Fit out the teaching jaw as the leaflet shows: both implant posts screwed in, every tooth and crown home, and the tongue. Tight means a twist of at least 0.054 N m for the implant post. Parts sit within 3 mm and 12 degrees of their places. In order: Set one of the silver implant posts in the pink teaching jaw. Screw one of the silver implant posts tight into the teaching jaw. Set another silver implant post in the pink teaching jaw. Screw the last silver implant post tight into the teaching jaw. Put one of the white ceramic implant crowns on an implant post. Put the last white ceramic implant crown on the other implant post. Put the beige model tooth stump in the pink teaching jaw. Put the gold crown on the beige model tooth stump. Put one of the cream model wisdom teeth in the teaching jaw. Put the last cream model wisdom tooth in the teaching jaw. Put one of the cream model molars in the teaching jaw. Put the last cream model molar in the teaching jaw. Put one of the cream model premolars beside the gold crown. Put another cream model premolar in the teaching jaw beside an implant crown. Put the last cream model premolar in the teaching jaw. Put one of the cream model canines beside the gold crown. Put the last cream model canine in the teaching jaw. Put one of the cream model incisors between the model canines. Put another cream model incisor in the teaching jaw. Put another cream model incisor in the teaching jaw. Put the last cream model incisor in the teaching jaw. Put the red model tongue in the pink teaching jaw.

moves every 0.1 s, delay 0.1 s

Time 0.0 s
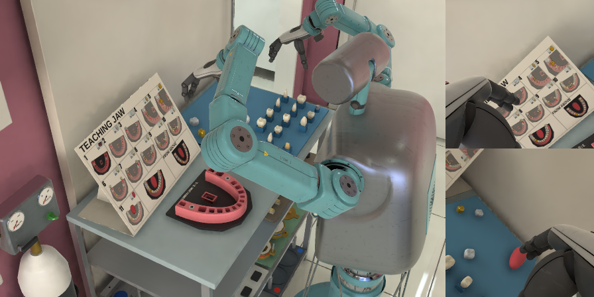C539 R556723643500600500409500541096t515488623i521606624m504606625e632715662 L491698548500600500591500459096t515512623i521394624m504394625e503675469

hold
R501497500 L501497500e497502502
R501490500e498494500 L502490499e494503506
R501482499e495490500 L502481499e493500508
R501476499500500501500e493486500 L501475499500500501500e495495510
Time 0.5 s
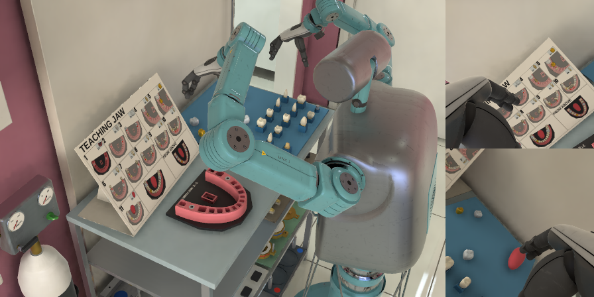C539 R556720643500600500409500541096t515488623i521606624m504606625e632713662 L492695548500600500591500459096t515512623i521394624m504394625e502675471

R501471500e491483500 L501472500e498491511
R500477500e492485499 L500477500e499491508
R499479500e494484499 L499480501e500490507
R499481500e496484499 L499481501e500490507
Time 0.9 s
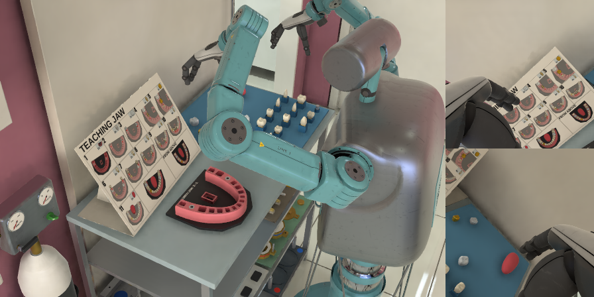C539 R556710643499600500409499541096t515488623i521606624m504606625e629707662 L492684548499600500591501459096t515512623i521394624m504394625e501672475

R500481500e496484499 L500481500e499492507
R499483501500500499500e497485498 L499483501e499494508
R499488501e501485498 L498489501500500499500e498497507
R499495500 L498496501e497504506
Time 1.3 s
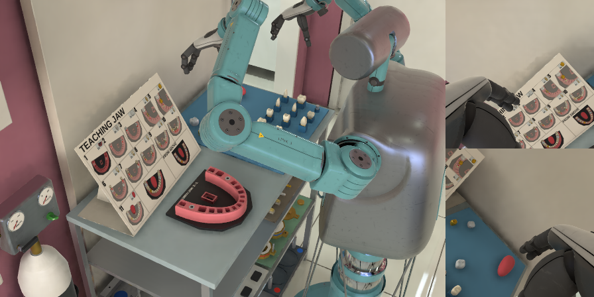C539 R556702643500600500409500541096t515488623i521606624m504606625e627701661 L492677548499600500591501459096t515512623i521394624m504394625e501669478

R499500500 Le498504504
hold
hold
hold
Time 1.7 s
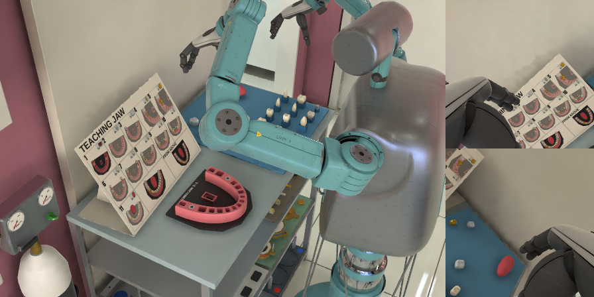C539 R556702643500600500409500541096t515488623i521606624m504606625e628698661 L491677548500600500591500459096t515512623i521394624m504394625e500670479

hold
hold
Li501500500m501500500
Li502500500m502500500
Li502500500
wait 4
B500499499
B499495492
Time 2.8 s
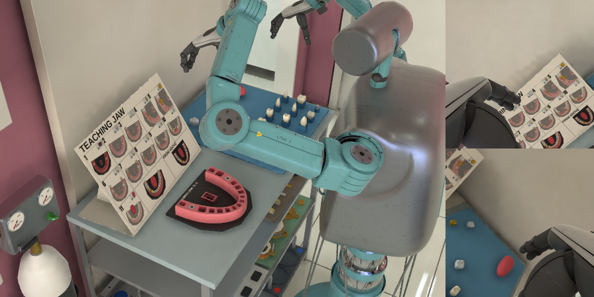C539 R556701643500600500409500541096t515488623i521606624m504606625e628698661 L491676548500600500591500459096t515512623i523394624m506394625e501669479

L500500500 B496488481
B494480467
B491473455
B489467444
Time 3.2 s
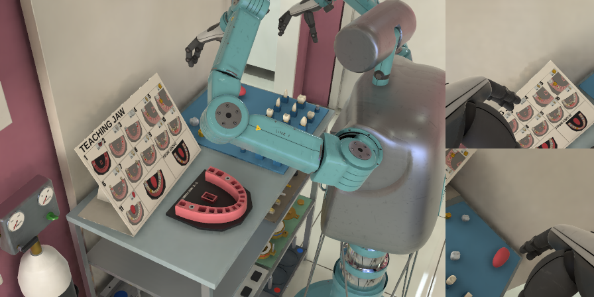C539 R565701649500600500411500546096t515488623i521606624m504606625e638698664 L496677558500600501589500454096t515512623i523394624m506394625e501670489

B487462436
B485458430
B484456426
B484455424
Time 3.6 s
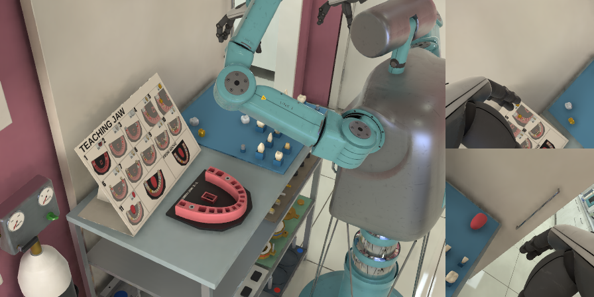C539 R601701668500600500421500562096t515488623i521606624m504606625e676698668 L516677591500600500579500439096t515512623i523394624m506394625e509670522

B485455425
R500500499 B485457429
B486461435
B488466442
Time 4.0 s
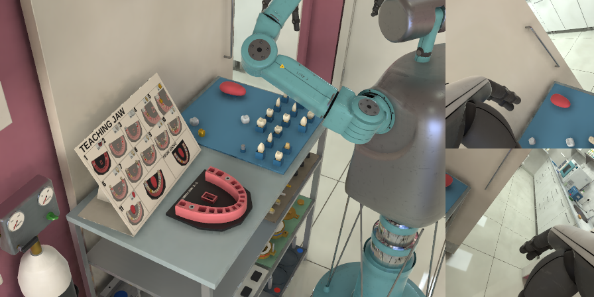C539 R649702681500600500437500578096t515488623i521606624m504606625e722698664 L549676625500600500563500422096t515512623i523394624m506394625e526669560

B491472452
B493478463
B495486476
B498494489
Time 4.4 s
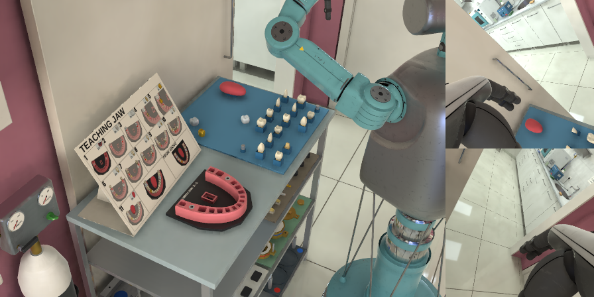C539 R682702683500600500449500586096t515488623i521606624m504606625e751698655 L575676643500600500551500414096t515512623i523394624m506394625e542669582

hold
hold
hold
hold
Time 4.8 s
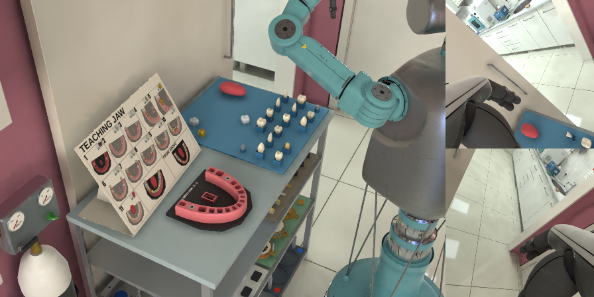C539 R685702682500600500451500587096t515488623i521606624m504606625e755698654 L577677645500600500549500413096t515512623i523394624m506394625e544669584

hold
hold
R498508500500503500500 L501512502500498500500t500499500i501505501m500502500e498501498
R497516499500506500500 L504525503500495500500t500493501i501510501m500507500e496502496
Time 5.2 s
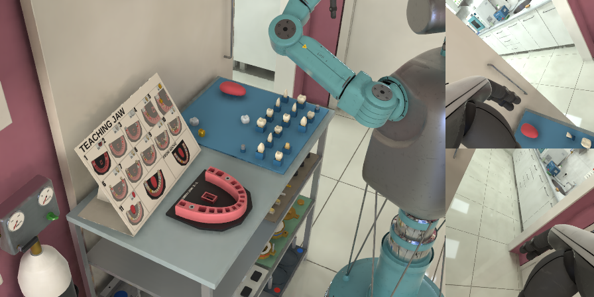C539 R686702682500600500451500587096t515488623i521606624m504606625e755698654 L577676645500600500549500413096t515512623i523394624m506394625e544669584

R495523498500509500500 L505538505500492500500t500488501i500514501m500512500e495501494
R493526498500511500500 L506547506500491500500t500485501i500512500m500512500e495498492
R493525499500510500500 L506552507500490500500t500487500i500511500m500512500e498495494
R495520499500508500500 L506553507500489500500t500488500i500511500m500512500e502497501
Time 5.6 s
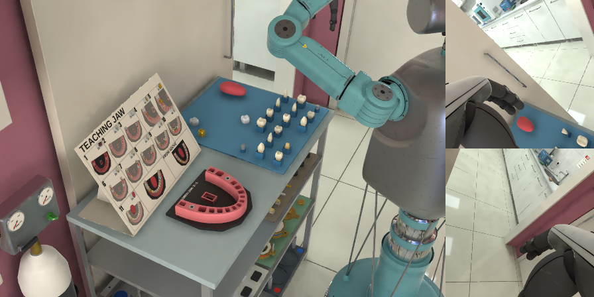C539 R684710682500600500462500593096t515488623i521606624m504606625e755700653 L580691647500600500557500418078t515500624i524409626m506405625e542670582

R498511499500505500500 L507554507500489499500t500487500i500511500m500512500e504506509
L507554507500489499500t500487500i500511500m500512500e504517515
L507554507500489500500t500489500i500511500m500512500e505521518
R500500501 L507554507500490500500t500491500i500505500m500511500
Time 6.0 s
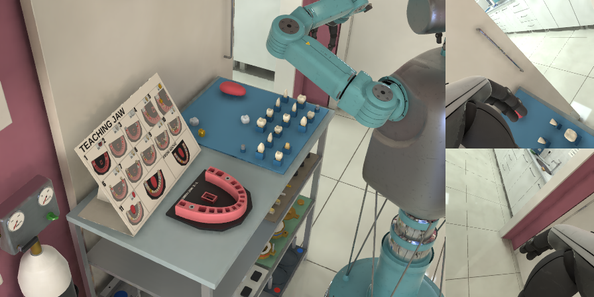C539 R683716682500600500470500595096t515488623i521606624m504606625e755702654 L582714650500600500570500428049t515485624i524423626m506420625e543672585

L507554507500490500500t500498500i500505500m500505500
L507554507500489500500t500497500m500503500
L506554507500489500500t500498499e513527519
L506554506500491500500t500490498i499506499m500506499
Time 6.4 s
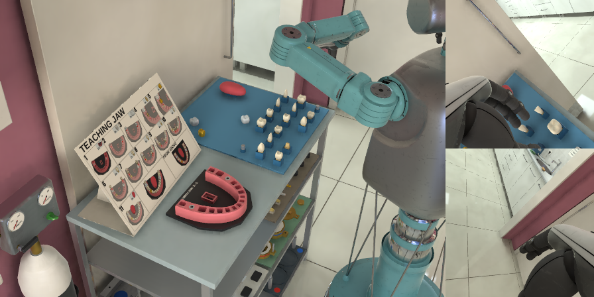C539 R683716682500600500469500595096t515488623i521606624m504606625e755701654 L585737653500600500580500440033t515478625i524430626m506429625e547683593

L505553504501493500500t500499500i500501500m500501500
L504550503501495500500i500499500
L502541502500497500500
L501530501500498500500e505515504
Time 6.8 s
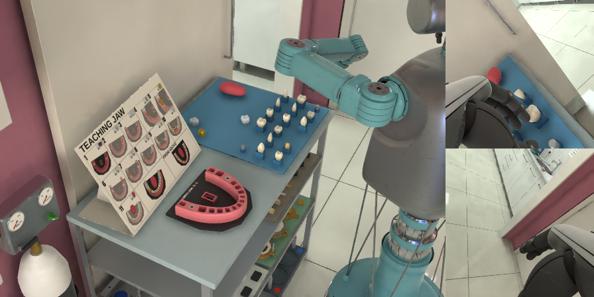C539 R683716682500600500469500595096t515488623i521606624m504606625e755701654 L587759655500600500586500450027t515474624i524433625m506432625e552696599

L500516500i500499500
hold
hold
hold
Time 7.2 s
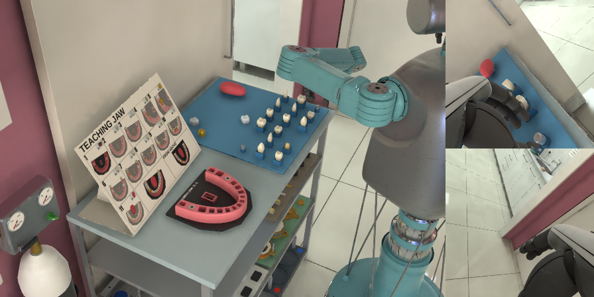C539 R683716682500600500469500595096t515488623i521606624m504606625e755702654 L588767655500600500587500451029t515475624i524431625m506431625e554700600

L500506501t500495500i500506500m500506500
L500513501500501500500t500489500i500512500m500511500
L500516501t500488500m500511500
L500515500t501490497i499505498m500505498
L500511500t499500500i500503500m500502500
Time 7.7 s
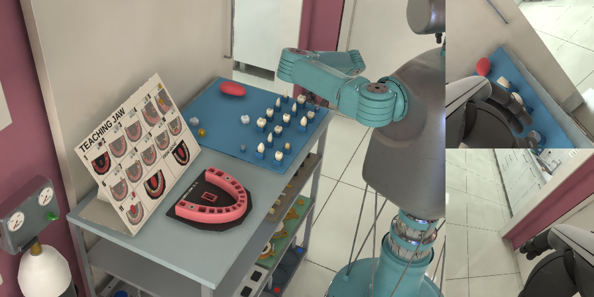C539 R683716682500600500469500595096t515488623i521606624m504606625e755702654 L588772655500600500587500450011t515467624i524440626m506440626e554703600

L500505500t499500500i500501500m500501500
Lt500496500i500503500m500503500
Lt501493498
Lt502491498i499504499m500504499
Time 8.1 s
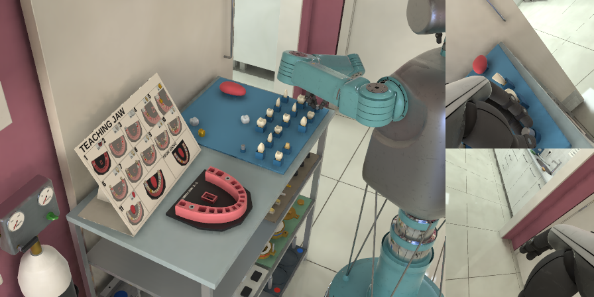C539 R682716682500600500469500595096t515488623i521606624m504606625e755702654 L588774655500600500587500450008t515465624i524442625m506443625e554704600

Lt502490497i499505498m500504498
Lm500505498
Lt501489497i499506498m500505498
L500499500t501488496i499506498m500506498
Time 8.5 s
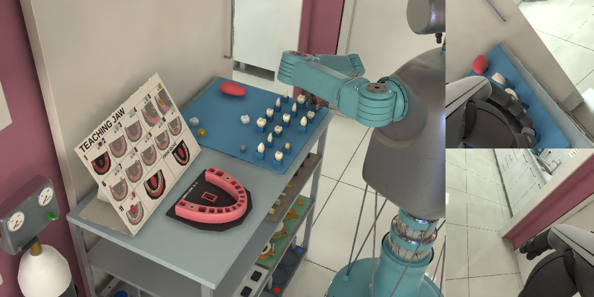C539 R683716682500600500469500595096t515488623i521606624m504606625e755702654 L588774655500600500587500450006t515464624i524443625m506443625e554704600

L500489500t501489496m500505498
L499476499t501491497i499505498
L494464494500498500500t501492498i499505499m500504498e492477495
L489460485500495500500t501493498i499504499e487474490
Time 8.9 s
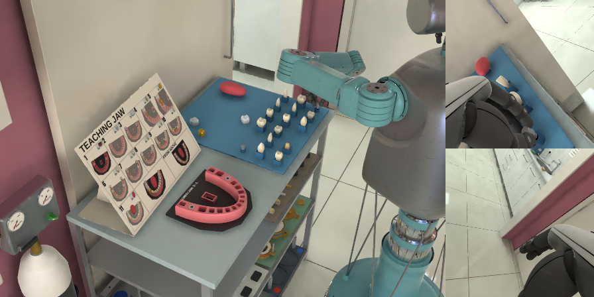C539 R682716682500600500469500595096t515488623i521606624m504606625e755702654 L588770655500600500587500450005t516464624i524443625m506443625e553702600

L479467474500491500500t501492498e480480482
L472479464500488500500e476482476
L467489458499486500500e475482472
L466495456499486500500t501493498e477481470
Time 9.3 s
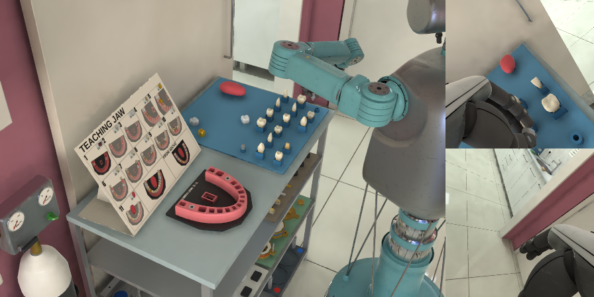C539 R683716682500600500469500595096t515488623i521606624m504606625e755701654 L580756645500600501592500461006t516464624i524443626m507443625e545693593

L466499456499486500500m500503499e477483467
L466500456499485500500t501494498i499503499e478491465
L466500456499485500500t501495498e479499462
L466500456499485501500m499502499e479500458
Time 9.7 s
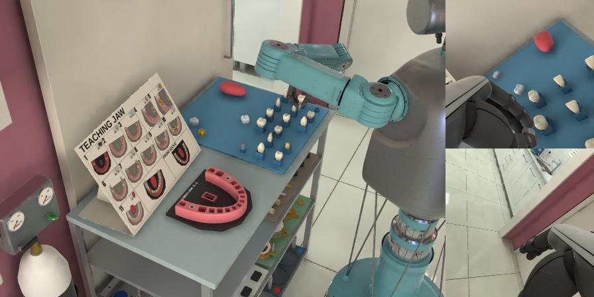C539 R683716682500600500469500595096t515488623i521606624m504606625e755702654 L565755627501600501598500480006t516464624i524443626m507443625e535686579

L466501456499486501500e482501456
L466501456499486500500t501492498i499504499m500503499e485503453
L466501456499485500500t501489497i499506498m500505498e487504450
L466500457500485500500t501488497e491506447
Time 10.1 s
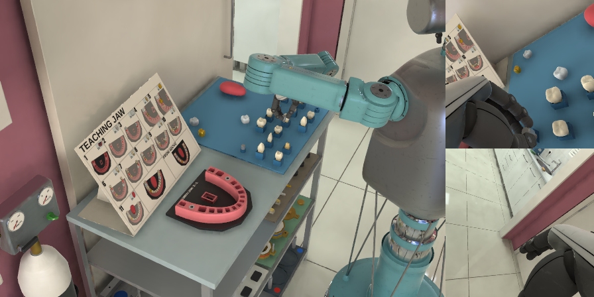C539 R683716682500600500469500595096t515488623i521606624m504606625e755701654 L550755609500600500600500501006t516464624i524443626m506443625e527687560

L467500457500486500500t501489497e495508445
L467500456499486501500t500493498i499505498m500504498e498507444
L466501456499486501500t500496499i499503499m500502499
L466500458500486500500t500497499
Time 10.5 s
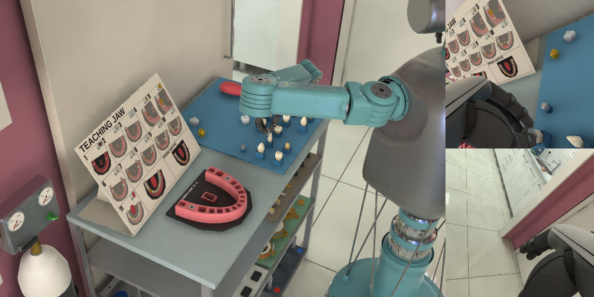C539 R683716682500600500469500595096t515488623i521606624m504606625e755701653 L535755591500600500598500522005t516464624i524443626m506444625e523690537

L466500457500486500500t500497499m500501499
L467500456499486500500
L467500457499486501500i500502499
L467501459500486501500t500495498
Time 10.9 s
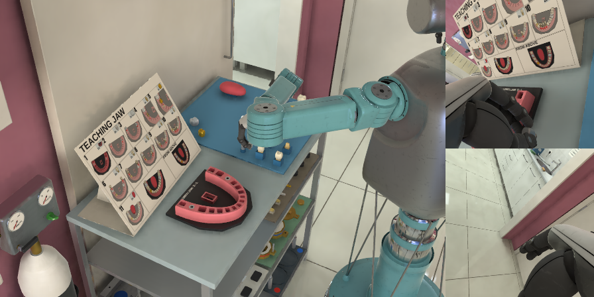C539 R683716682500600500469500595096t515488623i521606624m504606625e755701653 L521755573501600500591499542007t516465624i524443626m506443625e528695514

L469505461500487501500t501494498i499503499m500502499
L473509464500488501500t501493498i499504499m500503499
L481515475499492500500t501491497i499505498m500505498e510507486
L489519486500496500500i499506498
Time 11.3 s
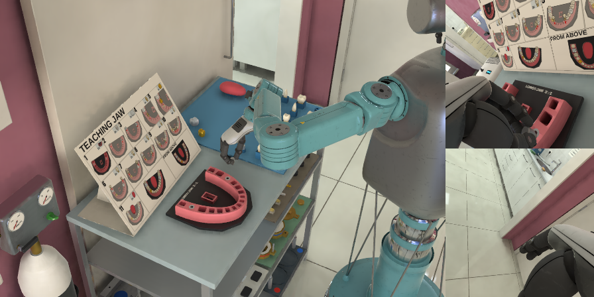C539 R683716682500600500469500595096t515488623i521606624m504606625e755701653 L507757557500600500581500558006t516464624i524442626m506443625e535699499

L495513495500498501500
L499505498
Lm499504498
hold
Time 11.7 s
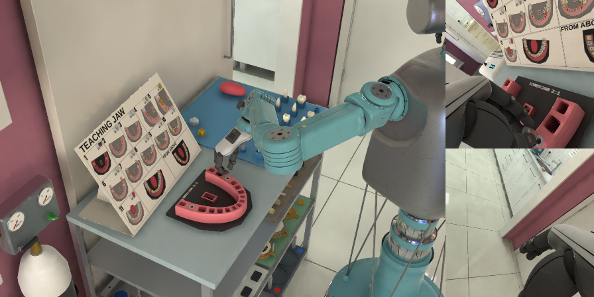C539 R683716682500600500469500595096t515488623i521606624m504606625e755701654 L504762553500600500579500562006t516464624i524443625m507443625e536700498

hold
L501501499
L502503499
L502506499
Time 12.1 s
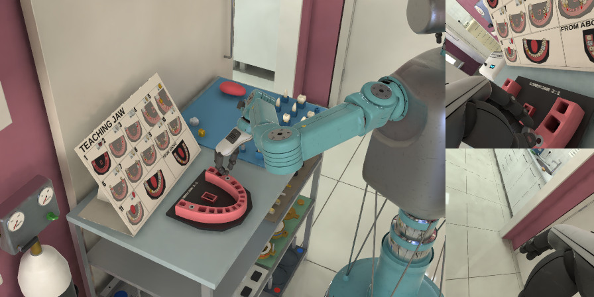C539 R682716682500600500469500595096t515488623i521606624m504606625e755701654 L504762553500600500579500562005t516464624i524443625m506444625e536700498

L501509500t501490497
L500509500500500499500
L500508500
L500506500
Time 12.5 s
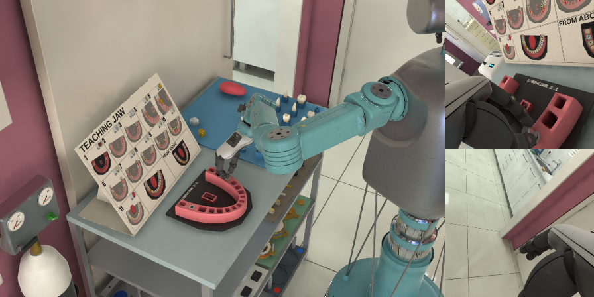C539 R683716682500600500469500595096t515488623i521606624m504606625e755701654 L505766553500600500579500562005t516464624i524443625m506444625e535700498

L500504500500502500500
L499502499500514500500
L499502499500528500500t501488497i498506498m500504499
L499502499501542500500t501487496i498507498e531506464
